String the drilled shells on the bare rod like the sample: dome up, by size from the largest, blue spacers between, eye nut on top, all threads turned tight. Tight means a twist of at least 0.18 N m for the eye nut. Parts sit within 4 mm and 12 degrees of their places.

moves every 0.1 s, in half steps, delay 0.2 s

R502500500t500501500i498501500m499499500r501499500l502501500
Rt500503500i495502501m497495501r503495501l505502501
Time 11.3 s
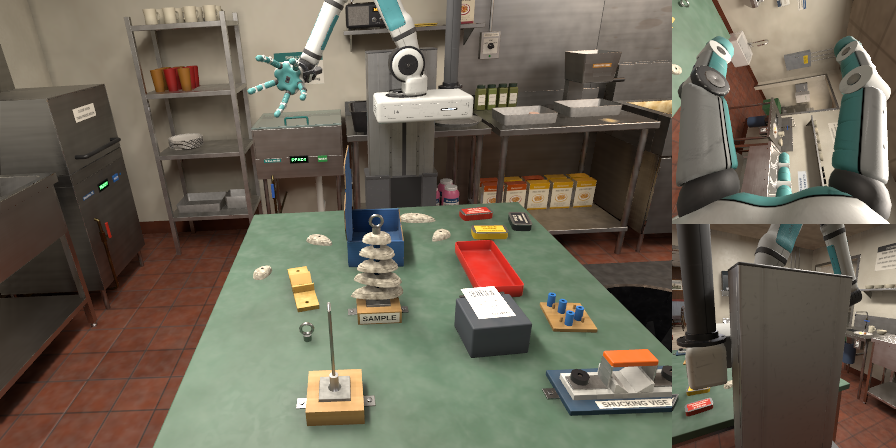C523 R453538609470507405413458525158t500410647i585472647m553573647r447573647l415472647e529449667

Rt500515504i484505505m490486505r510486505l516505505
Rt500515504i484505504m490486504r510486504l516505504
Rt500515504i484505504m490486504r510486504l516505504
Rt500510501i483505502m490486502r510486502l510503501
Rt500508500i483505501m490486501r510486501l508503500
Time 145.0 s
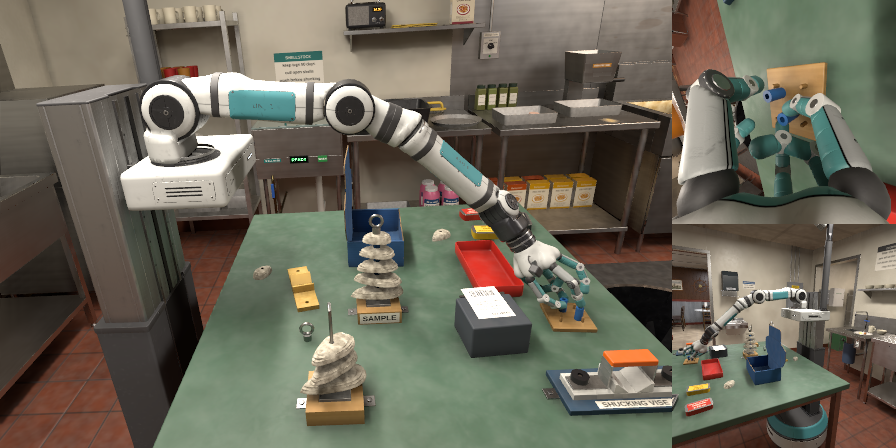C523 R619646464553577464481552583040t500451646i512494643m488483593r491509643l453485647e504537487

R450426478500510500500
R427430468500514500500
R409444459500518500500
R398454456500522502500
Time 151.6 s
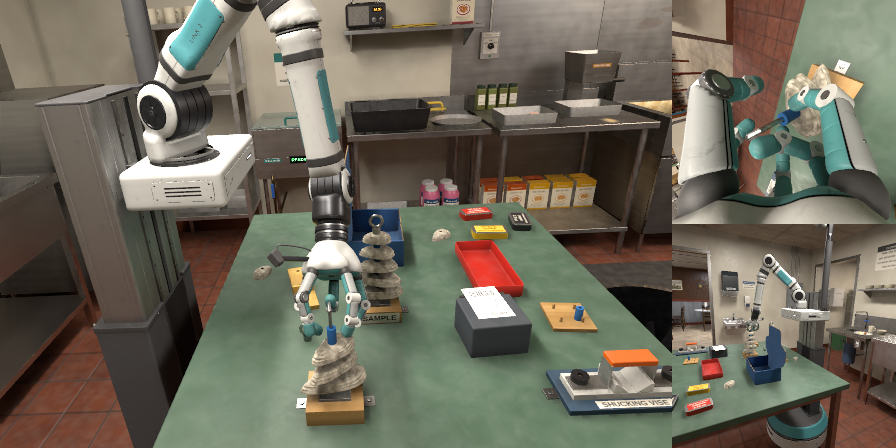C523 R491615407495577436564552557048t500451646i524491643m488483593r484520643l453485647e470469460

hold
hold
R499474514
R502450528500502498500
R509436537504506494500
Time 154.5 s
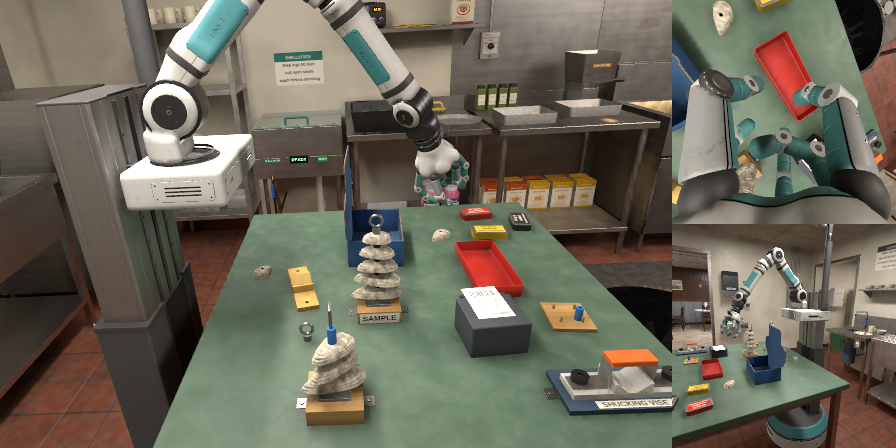C523 R567598516543587523509522403052t500451646i529491646m488483593r482525647l453485647e472465493

R511566595546558520500
R507572594546558522500
R503576592544560523500
R497580589544560525500
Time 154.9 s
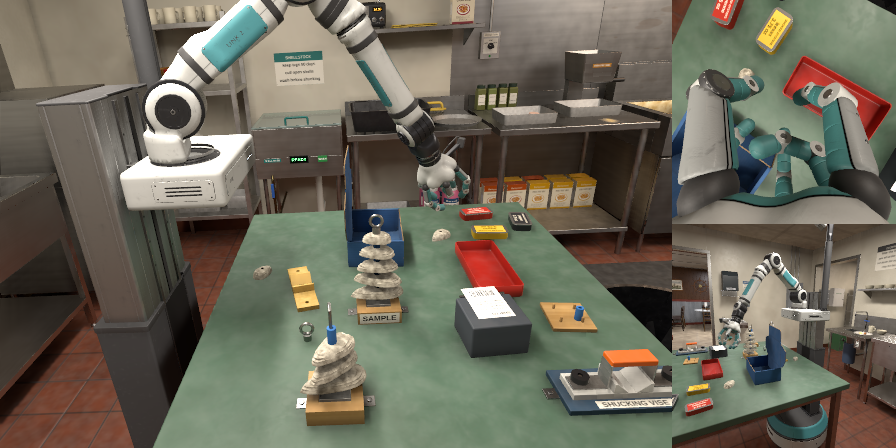C523 R570609536543584532468548418052t500451646i529491646m488483593r482525647l453485647e482476502

R493584585544558527500
R490584577542558525500
R489580567538554523500
R488564549531542518500
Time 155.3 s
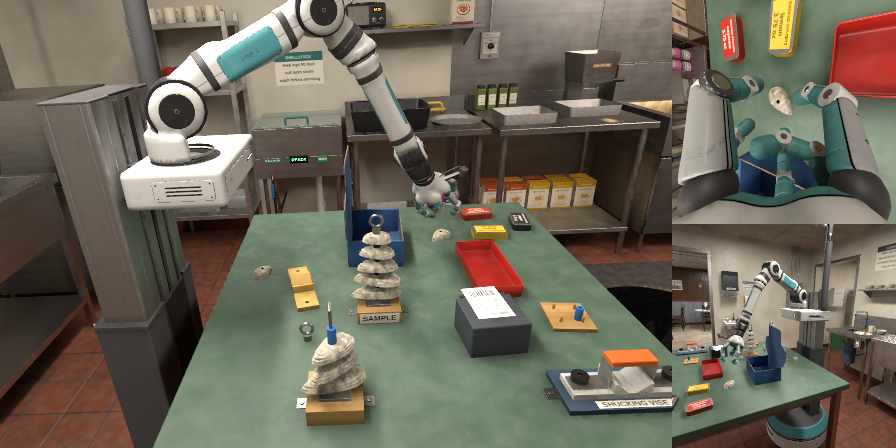C523 R571626557544580540430559460052t500451646i529491646m488483593r482525647l453485647e489491513

R490544531521530512500
R493522513510516505500
R494506502
R496500498502500500500
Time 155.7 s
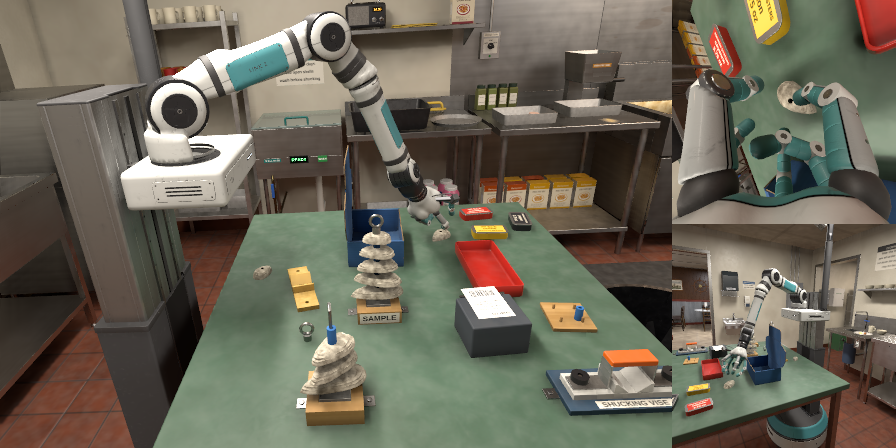C523 R570640569547577543415553499052t500451646i529491646m488483593r482525647l453485647e492504521

hold
hold
hold
R508512503
R517528509
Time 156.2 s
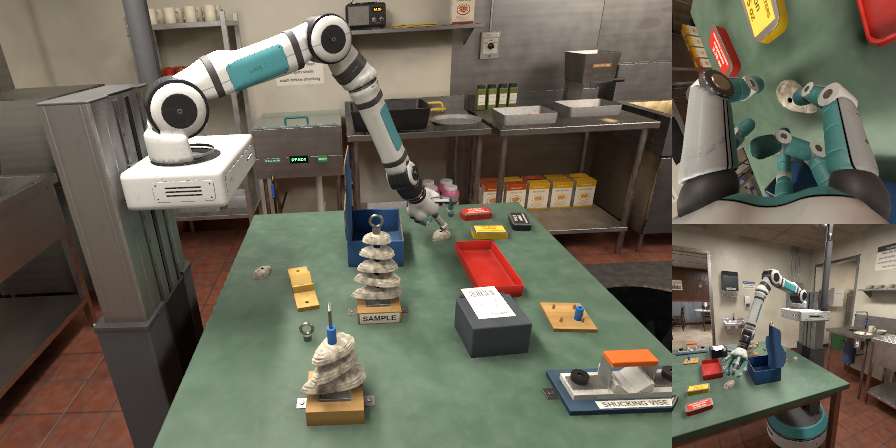C523 R569641569548576543415552502052t500451646i529491646m488483593r482525647l453485647e492505521

R517532511500502500500
R513526511
R511522509
R508516505
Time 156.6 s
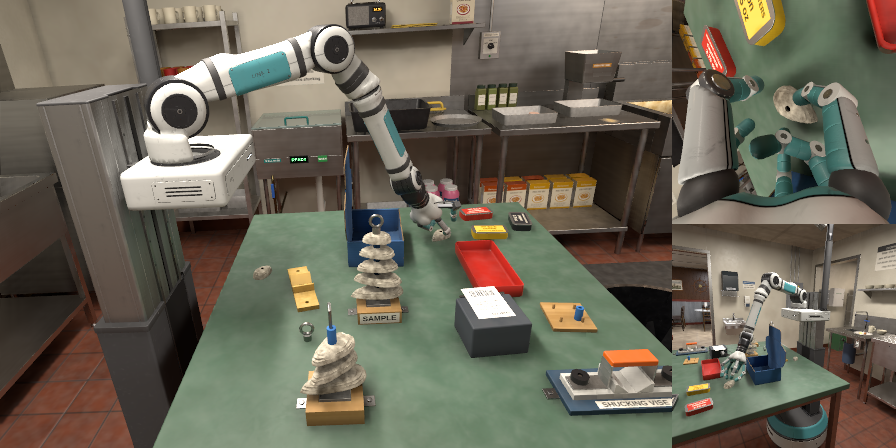C523 R572646571548577543415552502052t500451646i529491646m488483593r482525647l453485647e494511522

R504508502
hold
hold
hold
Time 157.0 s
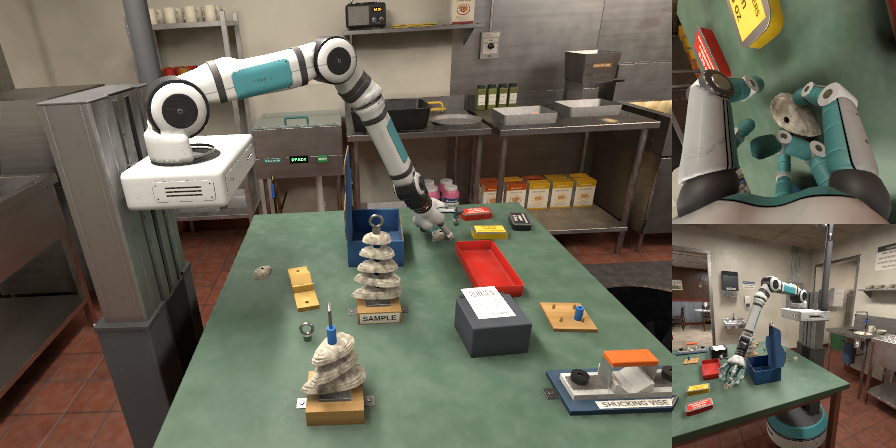C523 R575651573548577543415552503052t500451646i529491646m488483593r482525647l453485647e495516523

hold
hold
R498496498
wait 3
Ri494502501r504495501
Ri492503499r506492498
Ri491503498r506491498
Ri489504496r507490495
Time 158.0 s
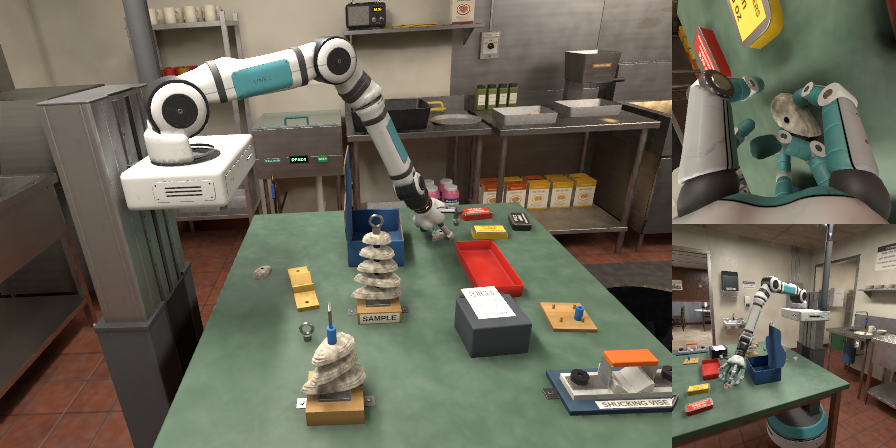C523 R575651573548577543415552503051t500451646i528491646m488483593r482525647l453485647e495516523

Ri489504496r508489494
Rr509490494
hold
Ri490506496r509493495
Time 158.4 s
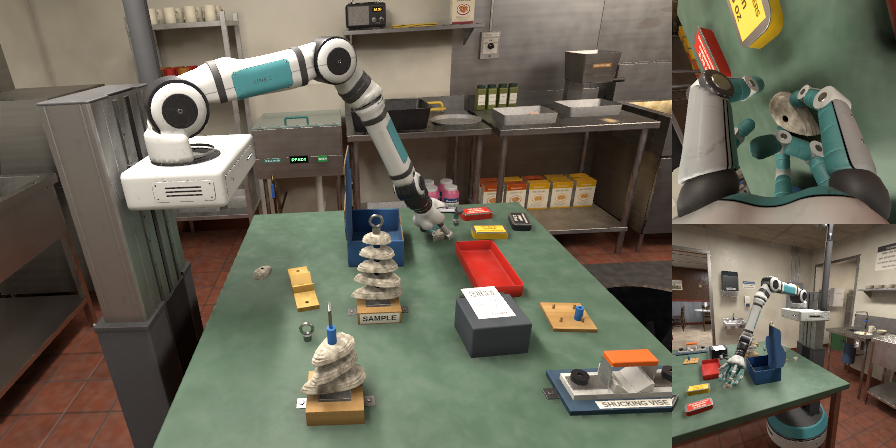C523 R575651573548577543415552503048t500451646i524491647m488483593r484520647l453485647e495516523

hold
hold
R491476493
R487450485
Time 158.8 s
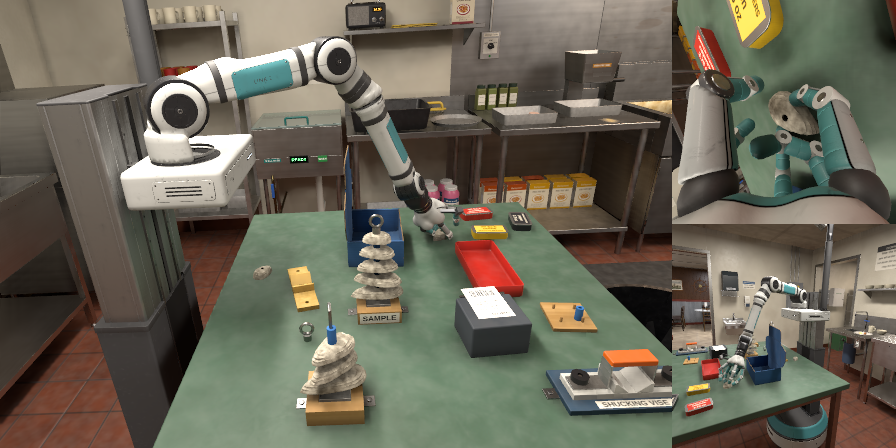C523 R575651573548577543415552503047t500451646i525490647m488483593r484519646l453485647e495516523

R486422473500498500500
R489404465
R499390460500496500500
R507384459
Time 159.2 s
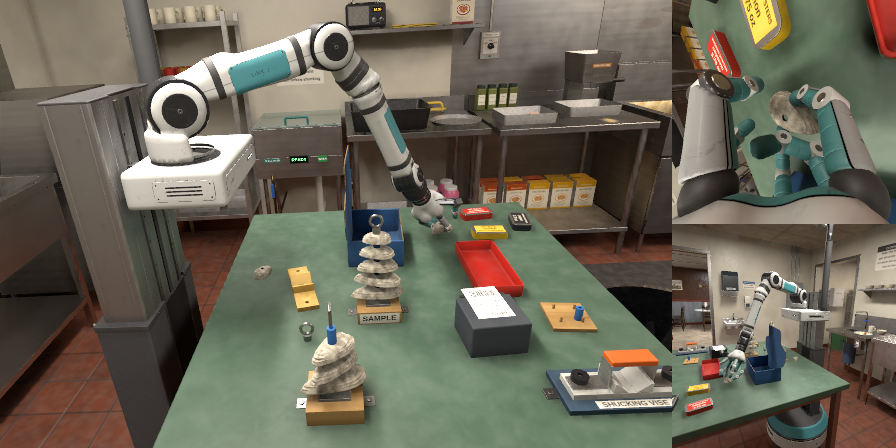C523 R573644571548576543415552503047t500451646i525490648m488483593r484519646l453485647e493506521

R513382461500496500500
R513384459500494500500
R508386453498494502500
R504390446498494502500
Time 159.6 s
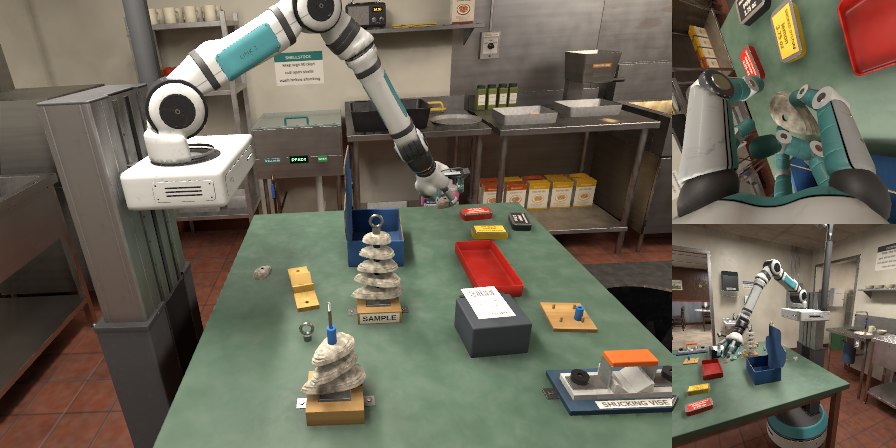C523 R574616561547576544415553500047t500451646i525490648m488483593r484519646l453485647e487487513

R488404429500494500500
R475420414500494500500
R460446403500492500500
R448470396500492500500
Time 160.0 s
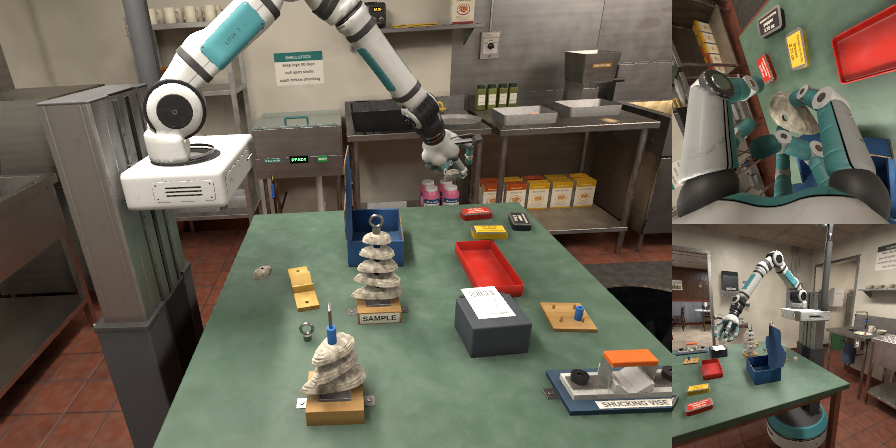C523 R575593549545577546415552496047t500451646i525490648m488483593r484519646l453485647e477471503

R443486392500494500500
R439494392500494502500
R437500393500494502500
R439500392500494500500
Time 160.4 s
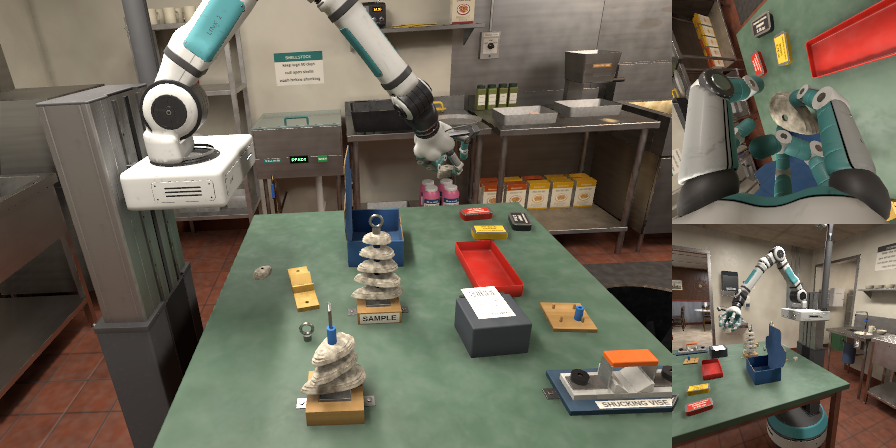C523 R564585527543577548415552492047t500451646i525490648m488483593r484519646l453485647e468462492

R439500390500494500500
R439500390500494500500
R439500392500494500500
R439500392500494500500
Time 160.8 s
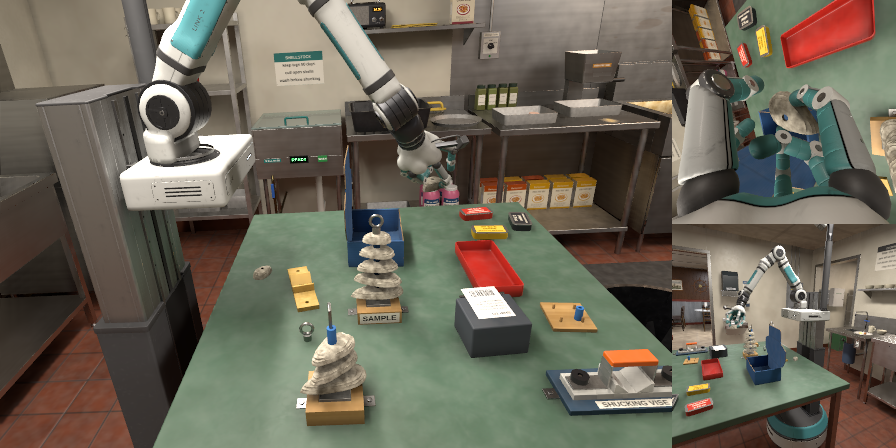C523 R550585504540577550416552488047t500451646i525490648m488483593r484519646l453485647e462457481

R439500392
R439500392500496502500
R439498392
R439498392498498500500
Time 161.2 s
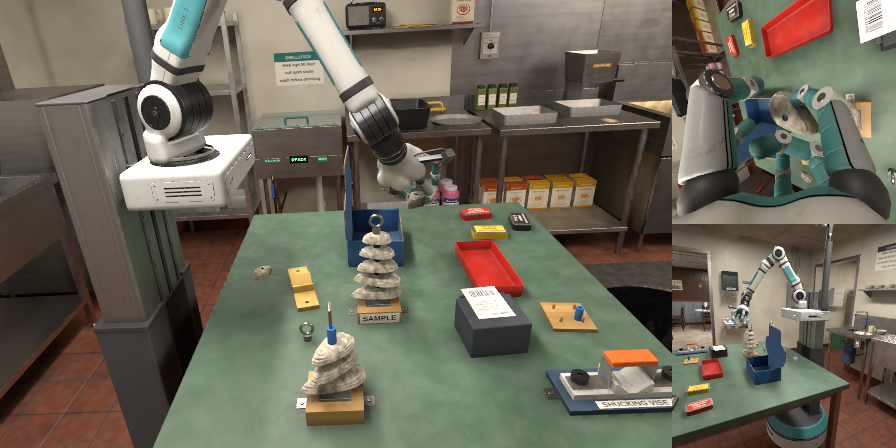C523 R538585483539576552416553485047t500451646i525490648m488483593r484519646l453485647e456456471

R439500392
R439500392
R436502395
R432504399
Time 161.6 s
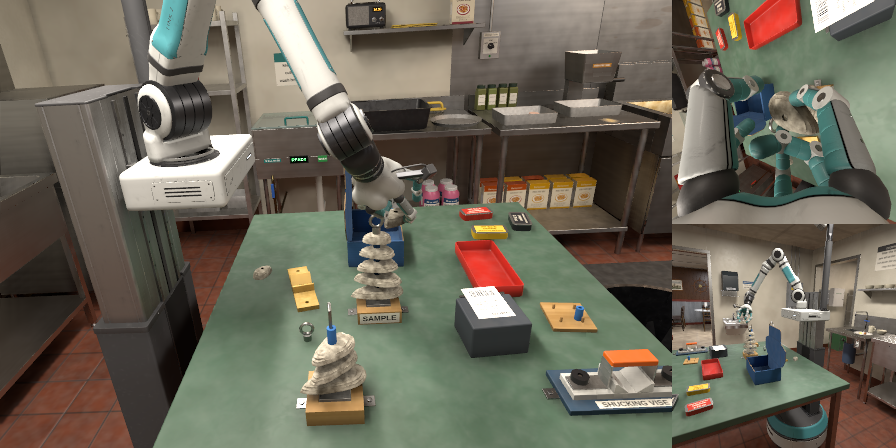C523 R523585457538577552416552484047t500451646i525490648m488483593r484519646l453485647e450456461

R426508403
R419512408
R413514415
R410516423
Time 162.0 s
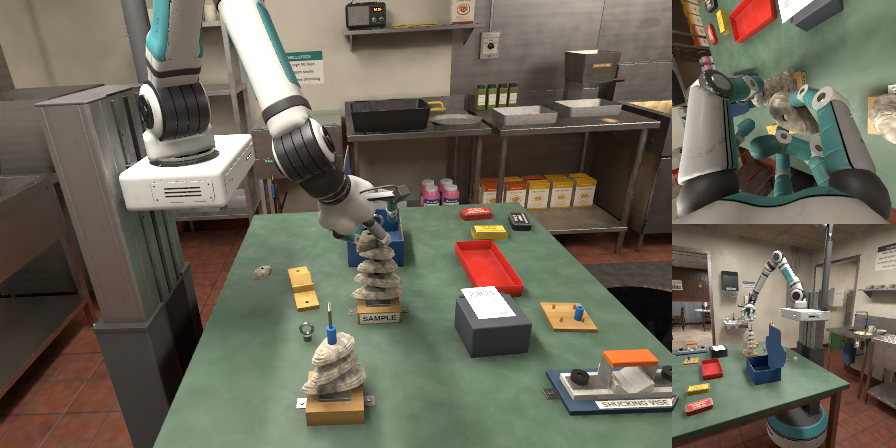C523 R507586435538577552416552484047t500451646i525490648m488483593r484519646l453485647e444458451

R415518434
R424518446
R445514462
R466508477
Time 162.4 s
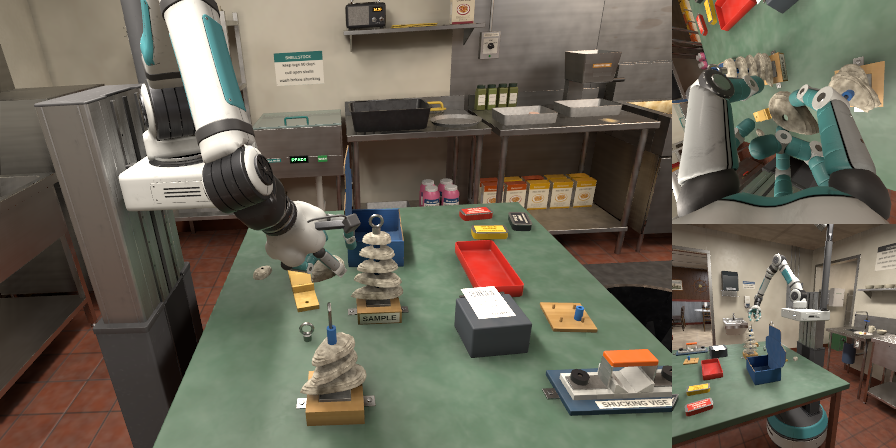C523 R490589419538577552416552484047t500451646i525490648m488483593r484519646l453485647e437461441

R485502491
hold
hold
hold
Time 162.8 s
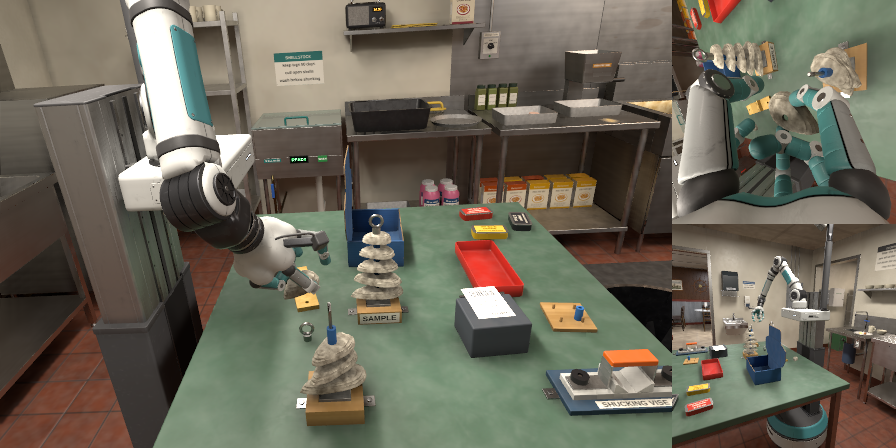C523 R479592412538577552416552484047t500451646i525490648m488483593r484519646l453485647e434462437

hold
R500500502
R500500504
R500500504
hold
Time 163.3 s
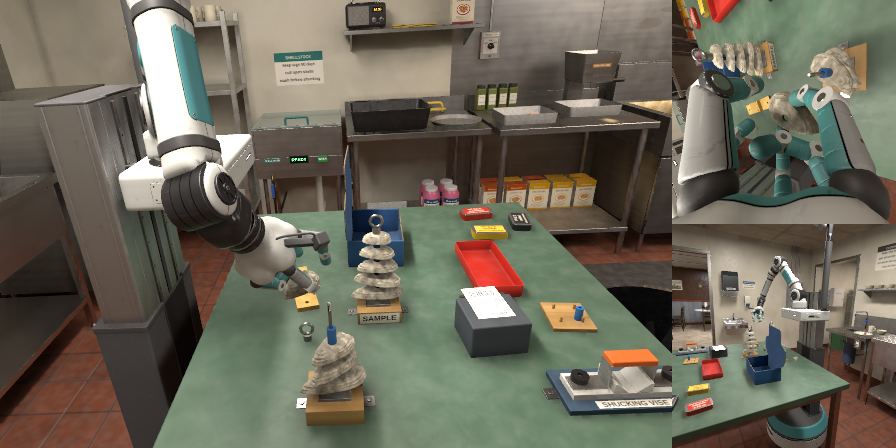C523 R479592412537577552416552484047t500451646i525490648m488483593r484519646l453485647e434462437

hold
R521504492
R545508482
R550514478
R543520483
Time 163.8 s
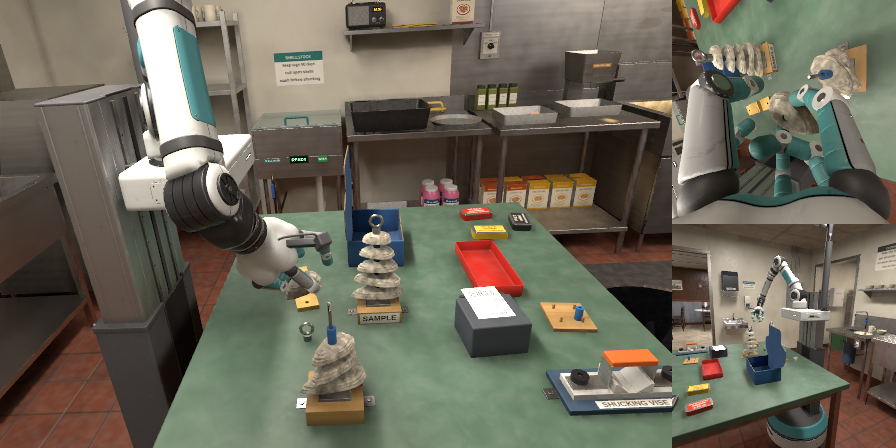C523 R481592412537577552416552484047t500451646i525490648m488483593r484519646l453485647e435463436

R525526490
R508528497
R498526502
R498520502
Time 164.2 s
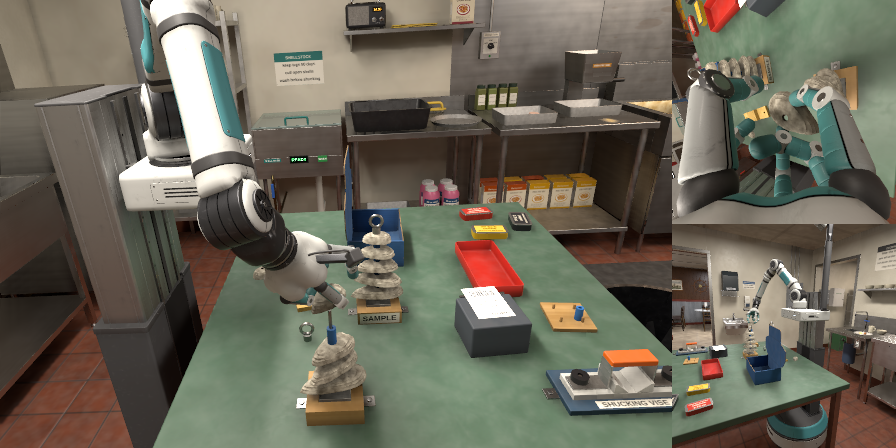C523 R490596408537577552416552483047t500451646i525490648m488483593r484519646l453485647e441469432

R498510502
hold
hold
hold
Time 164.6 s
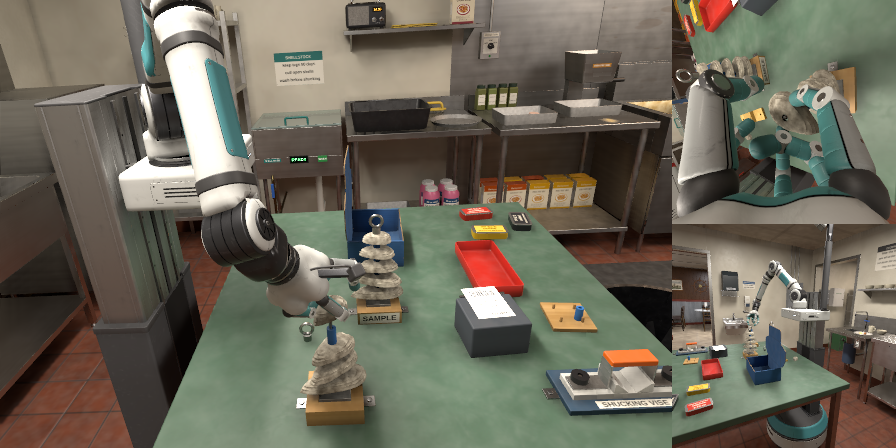C523 R490602407537577552416552484047t500451646i525490648m488483593r484519646l453485647e442471430

hold
R498516502
R498534500
R500538500
R500534502
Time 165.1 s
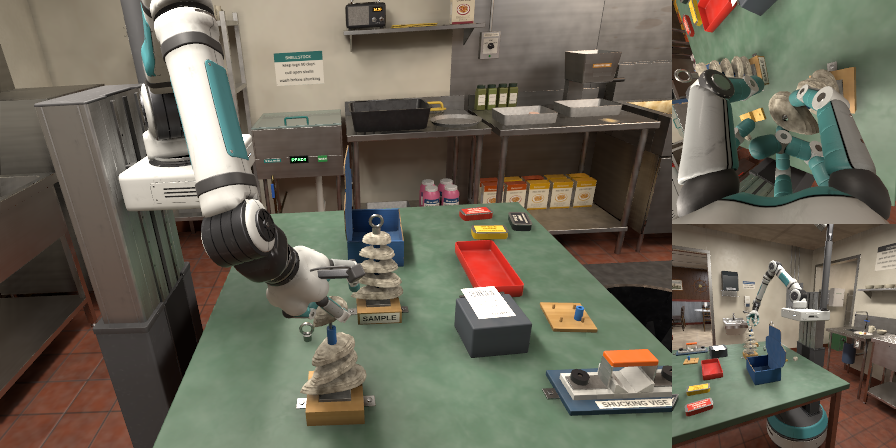C523 R490603407537577552416552483047t500451646i525490648m488483593r484519646l453485647e442472429

R498528502
R498522502
R498510502
hold
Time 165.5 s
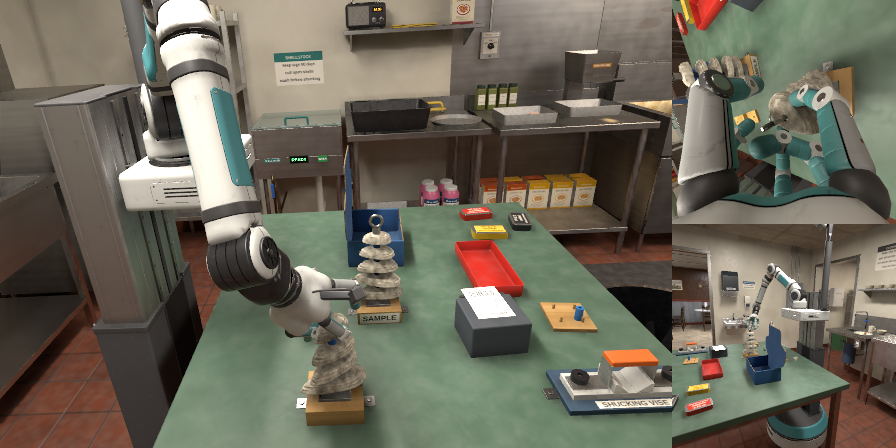C523 R490611407537577552416552484047t500451646i525490648m488483593r484519646l453485647e444477425

hold
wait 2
Ri507498499r496505499
Ri506498499
Ri506498499r496505499
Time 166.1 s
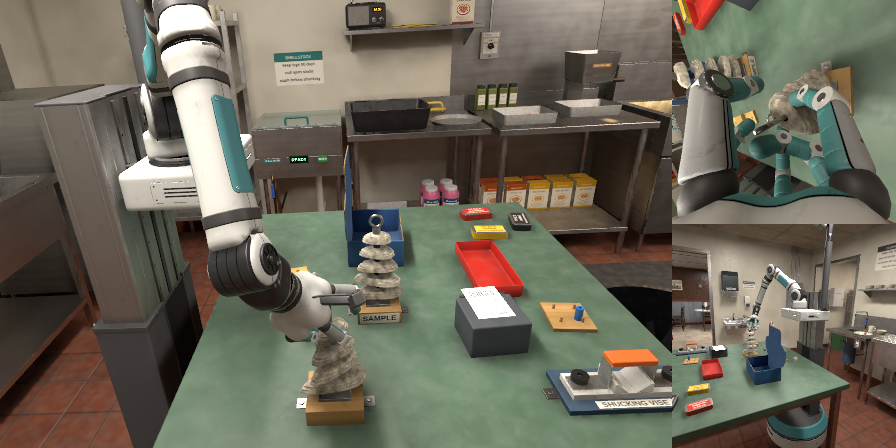C523 R490613407537577552416552484047t500451646i525490648m488483593r484519646l453485647e444478424

Ri508498500r496507500
Ri506499500r496507501
Ri504500500r498506501
hold
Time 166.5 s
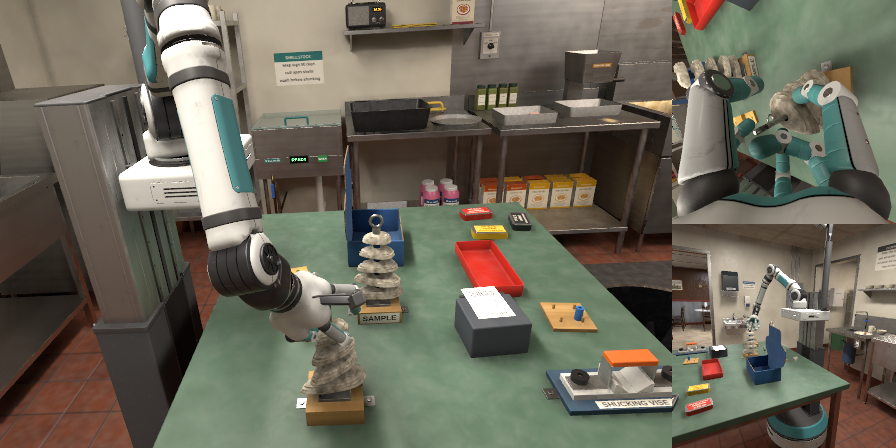C523 R490613407537577552416552484052t500451646i531488647m488483593r480524645l453485647e444478424

Ri500501500
hold
hold
R498476500
R498450498
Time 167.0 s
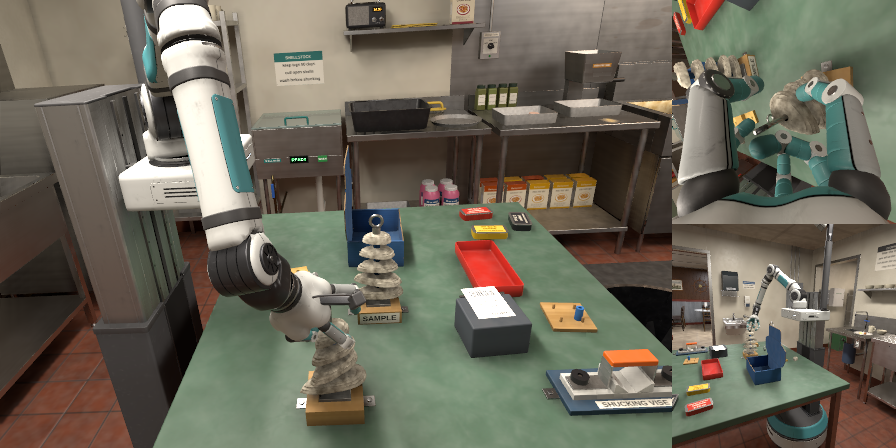C523 R490613407537577552416552484055t500451646i535488647m488483593r478530646l453485647e444478424

R502428502
R513422507500502500500
R537440517502506500500
R564464527502508500500
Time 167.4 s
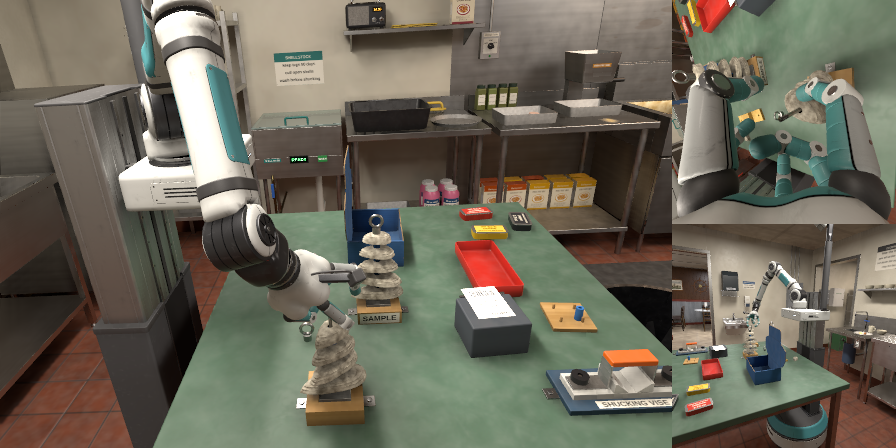C523 R491601407538577552416552484055t500451646i535488647m488483593r478530646l453485647e442472429

R585484535502508498500
R597494541502510498500
R604500544502514498500
R606500546502516498500
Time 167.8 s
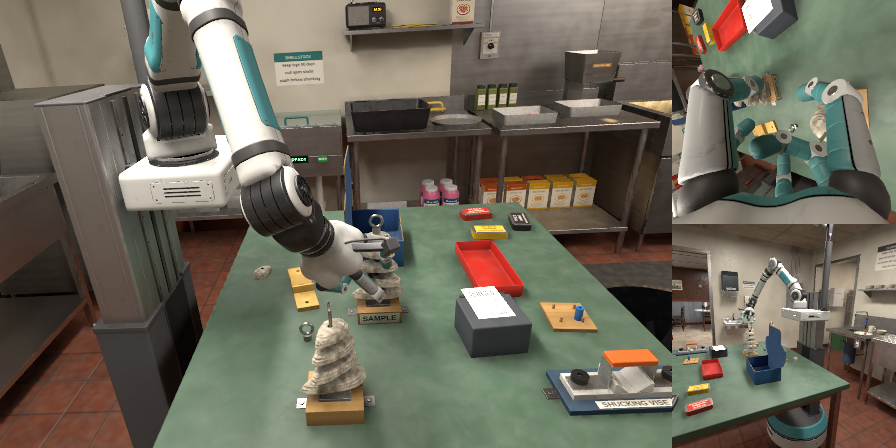C523 R507594413541576550416552489055t500451646i535488647m488483593r478530646l453485647e446468436

R606498548502516498500
R606498548502518496500
R608498546502518496500
R606498546502518496500
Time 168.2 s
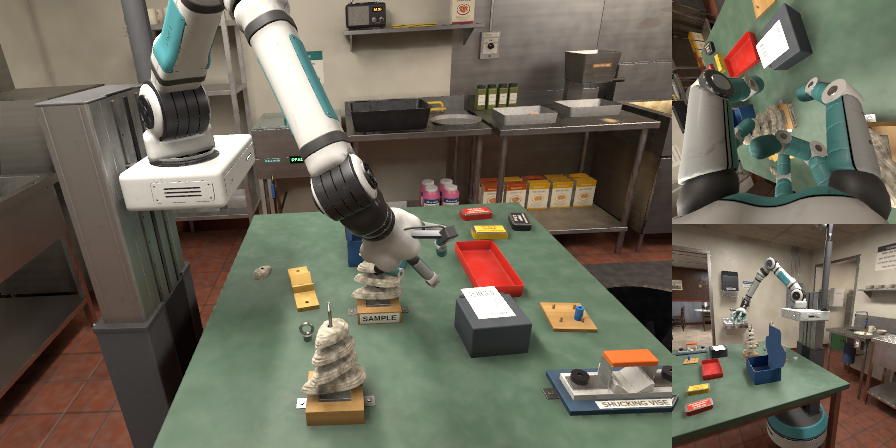C523 R531594422547575546415553500056t500451646i535488647m488483593r478530646l453485647e456469441

R606498546502520496500
R606498546502520496500
R606498546502518496500
R608500546502518496500
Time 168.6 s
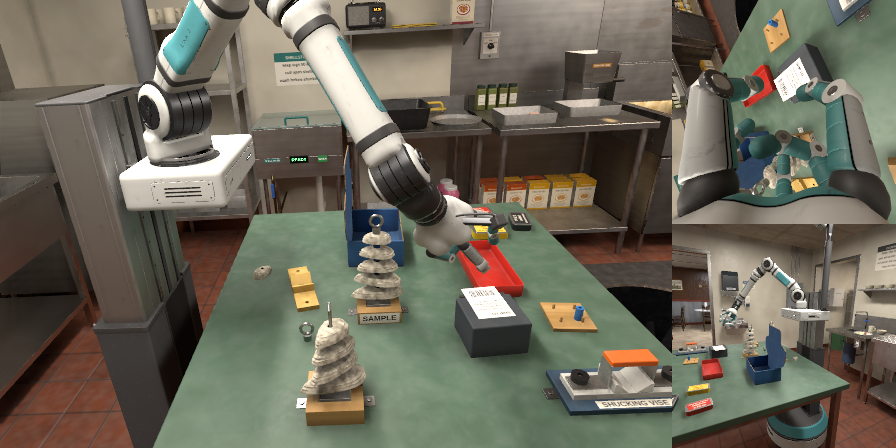C523 R556594432554574540417555512056t500451646i535488647m488483593r478530646l453485647e466472447

R606506546502520496500
R604514544500518496500
R600532542500518496500
R593552539502518496500
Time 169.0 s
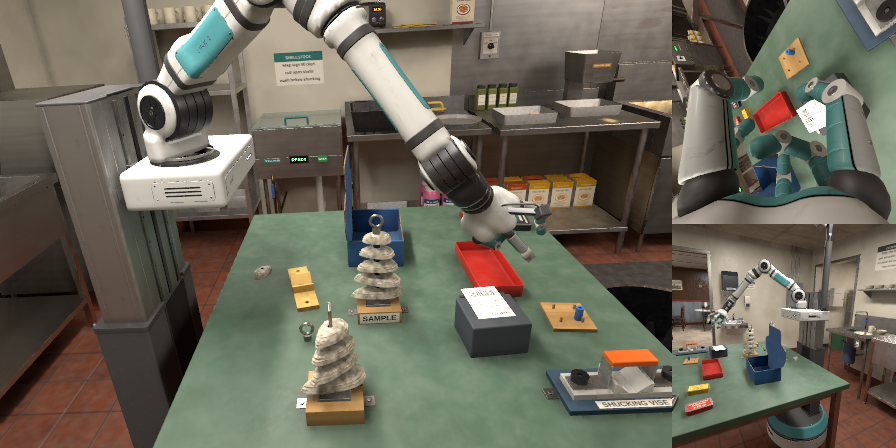C523 R577595441560572534420556523056t500451646i535488647m488483593r478530646l453485647e476478454

R577574532502516496500
R562590525500516496500
R550602520500516496500
R545604516500514498500
